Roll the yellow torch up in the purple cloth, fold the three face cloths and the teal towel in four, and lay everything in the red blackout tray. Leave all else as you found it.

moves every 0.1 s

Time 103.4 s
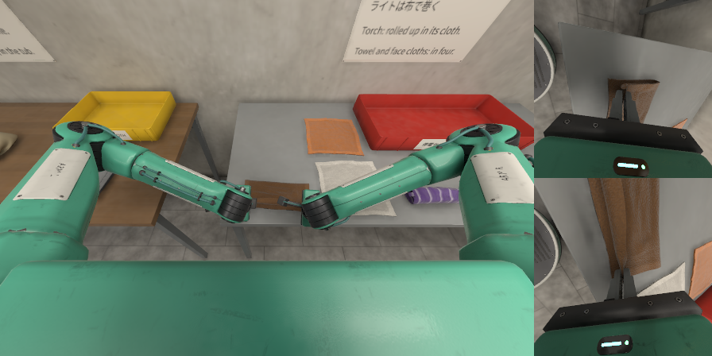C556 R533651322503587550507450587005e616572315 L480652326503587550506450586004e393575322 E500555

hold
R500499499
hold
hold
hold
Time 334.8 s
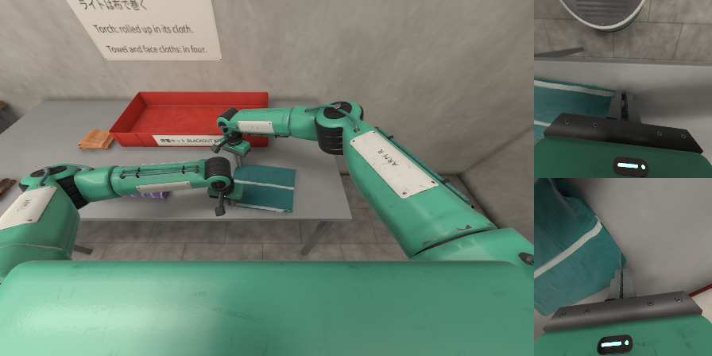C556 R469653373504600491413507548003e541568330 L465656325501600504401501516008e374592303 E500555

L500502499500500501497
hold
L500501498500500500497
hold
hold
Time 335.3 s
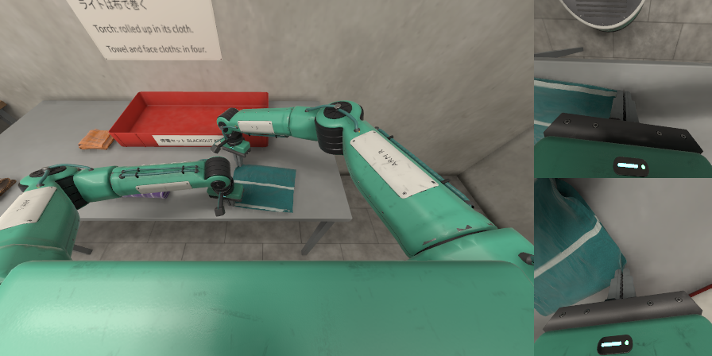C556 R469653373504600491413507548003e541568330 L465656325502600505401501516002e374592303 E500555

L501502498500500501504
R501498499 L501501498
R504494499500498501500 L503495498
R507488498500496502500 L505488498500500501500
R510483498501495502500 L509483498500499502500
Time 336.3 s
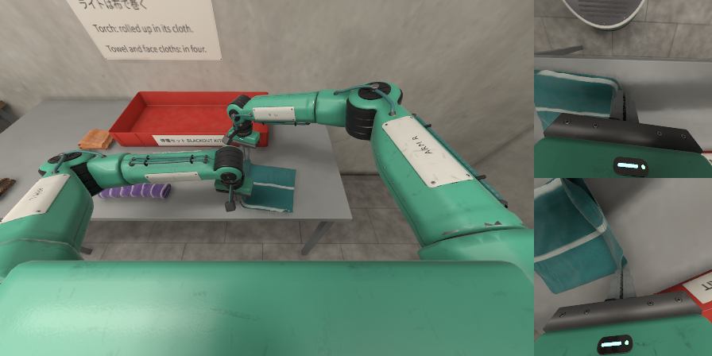C556 R477641372498600493406501535003e557559333 L473644324496600506401495515002e383589311 E500555

R526479497501492504500 L523480496500500503500
R529481496501492504500 L526482496501500503500
R531485495501491504500 L529485496501500503500
R533488495501490504500 L530487496501500503500
R534492495501490505500 L531492496501500503500e537486520
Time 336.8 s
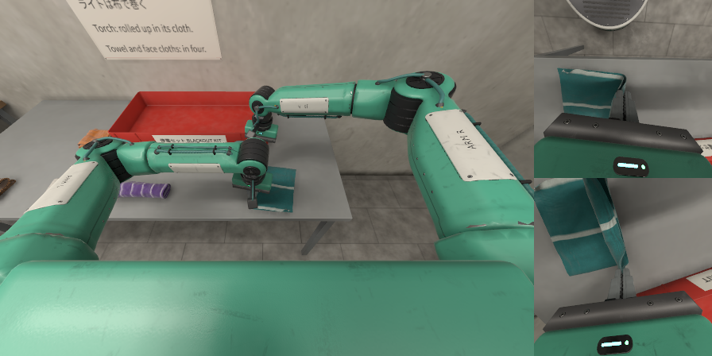C556 R492632370492600495402493519003e577554332 L486635322491599508402490515002e399587321 E500555

R534496496501491505500 L532496496501500503500e538481520
R534501495501491504500 L532500496501500503500e538484517
R533506495501490504500 L531504495501500503500e538486514
R531510495501490504500 L528507495501500503500e535489511
R529513496501491504500 L526510496501500503500
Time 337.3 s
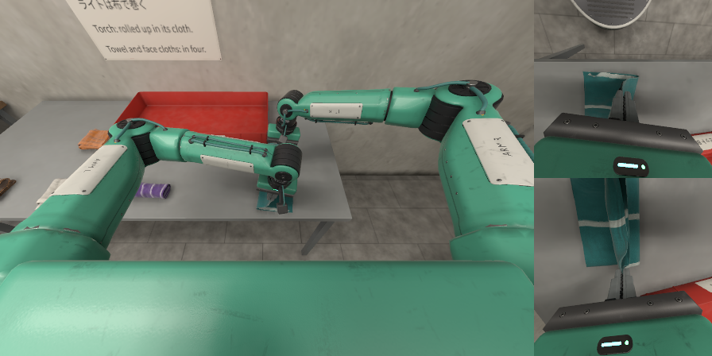C556 R509634368485599495401485502003e596555326 L502636320485598509402484515002e419578329 E500555

R526516496501492504500 L523514496501500502500
R524517497501492504500 L521516497501500502500
R520518497501492503500e516509492 L518516497501500502500
R517519497501492503500 L516516497502500502500
R513518497501493503500 L512516497501500502500
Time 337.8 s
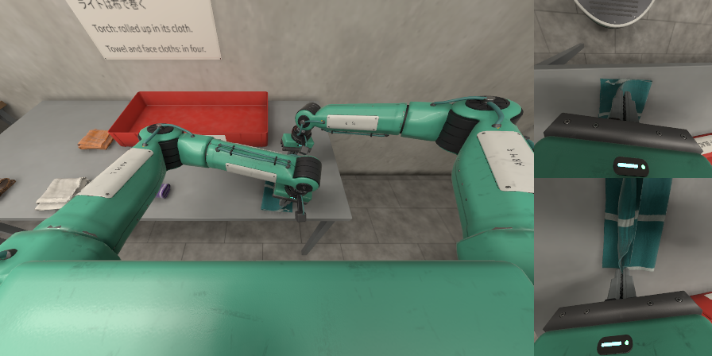C556 R522644367478597494404478485003e607560321 L513645319480597511403478514002e432582329 E500555

R512517498501494502500 L510515498501500502500
R509515498501495502500 L508513499
R507513498501496502500 L506511498501500501500
R503508498500497501500 L503507498
hold
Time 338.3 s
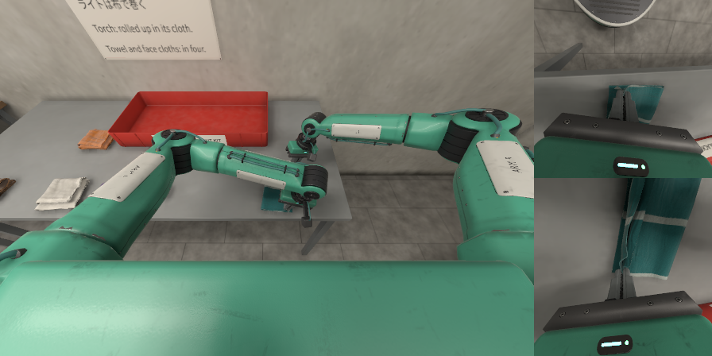C556 R526651367476597493406475478003e610566319 L517651318478597512404476514002e438586328 E500555

hold
R499499499
hold
hold
R499499499 L499500500
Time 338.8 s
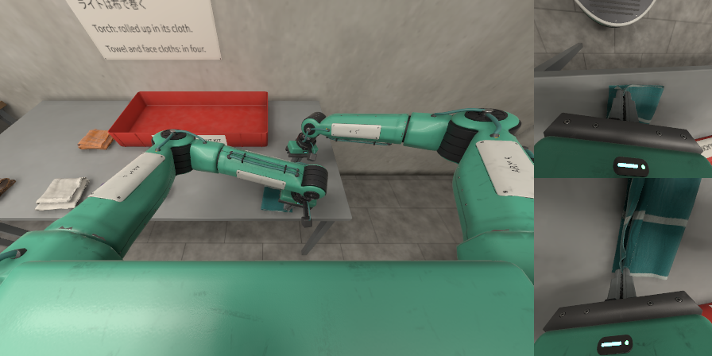C556 R526651367476597493406475478003e610566319 L517651319478597512404476514002e438586328 E500555

R498499499 L498500500
hold
L498499499
hold
hold
hold
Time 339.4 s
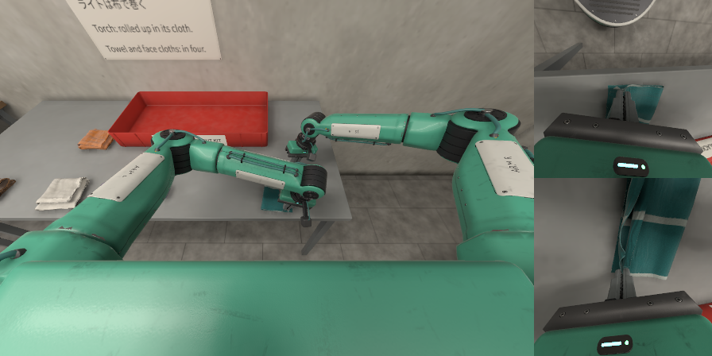C556 R525651367476597493406475478003e610566319 L516651319478597512404476514002e438586328 E500555

R499499499501501503500 L500499498500499503500
R500499499501502505500 L500500498501499505500
R501500500500502508500 L501500498501500507500e516493501
R501500501500503509500 L501500498501500508500e520487502
R502501501501504510500 L501501498501499509500e524481503
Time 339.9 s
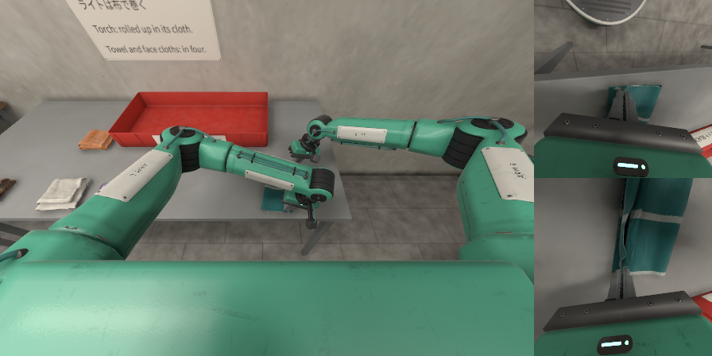C556 R526651367466594494408466481003e614569316 L517652318469594513407467513002e444584329 E500555

R501500500501504510500 L501501498501499510500e526479503
R501500501501503509500 L501500498501500509500e524483501
R500500501501503508500 L501499498501500508500e521489499
R500499500501502507500 L499499498501500506500
R500499499500502505500 L499500498501500504500
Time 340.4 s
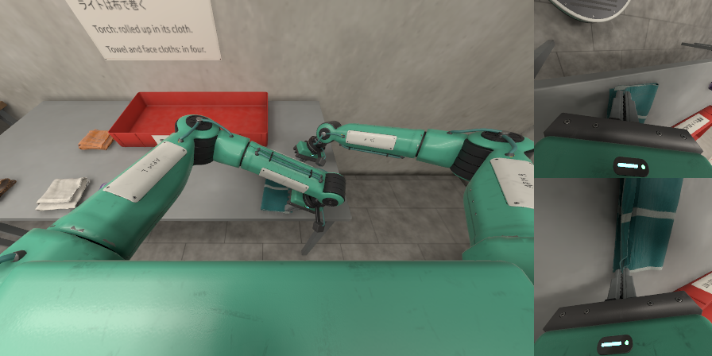C556 R527652368451587498414451486003e620573311 L517652318454588515413452512002e455576329 E500555

hold
hold
hold
hold
R498499499499500495500 L498499500499500497500
R497498498498500491500 L497499500499500493500
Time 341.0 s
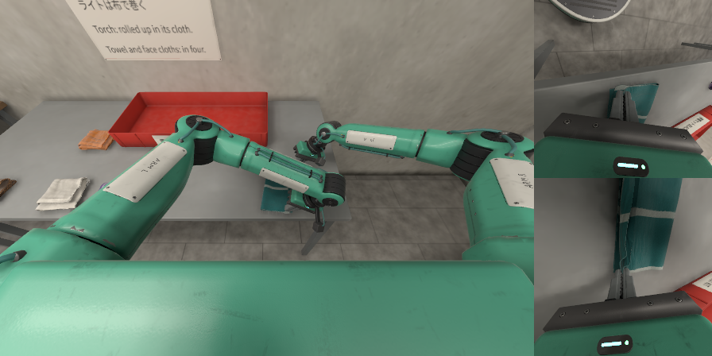C556 R526652368453588497412453487003e619573311 L517652318456589514412454512002e455577329 E500555

R495498498498501489500 L495498501499500490500
R496499497497501488500 L495498501498500490500
R496498496497501488500 L496498501498500490500
R497498497498500489500 L497499501499500491500
R498498498499500493500 Le487498502
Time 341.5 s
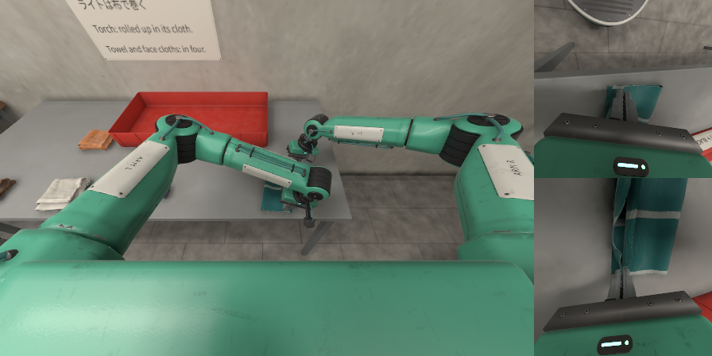C556 R525651367472596494405471490003e612568318 L516652319471595512406470513002e444577330 E500555

L498499499500500498500
hold
hold
hold
hold
R498499499
